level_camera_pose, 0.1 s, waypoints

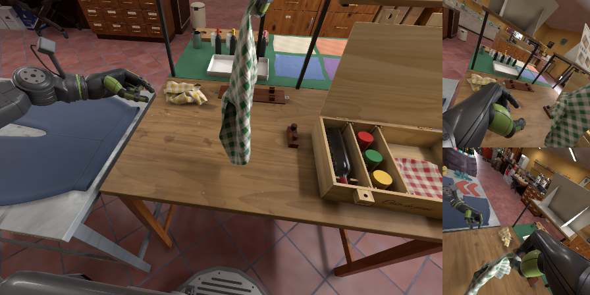R 66 99 405, -17 99 0, -53 -9 85, 0, tips 14 40 124, 17 51 125, 7 45 63, -10 43 56, -22 42 51. L -200 306 443, 90 42 -14, -15 -1 -99, 13, tips 15 -27 124, 15 -66 125, 6 -43 75, -10 -40 66, -22 -39 60. Base. Head 8 50. Camera 530, 0 77 64, 100 0 0
R516525351483599500447491585000t500500500i500500500m500500500r500500500l500500500 L450576361590542486485499401013t500500500i500500500m500500500r500500500l500500500 B500500500 E500500

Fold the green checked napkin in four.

R516525351486599501443491581000t504520492i504481491m500500501l501499501 L450576361590542486485499401012t500499500i500500499l500501500
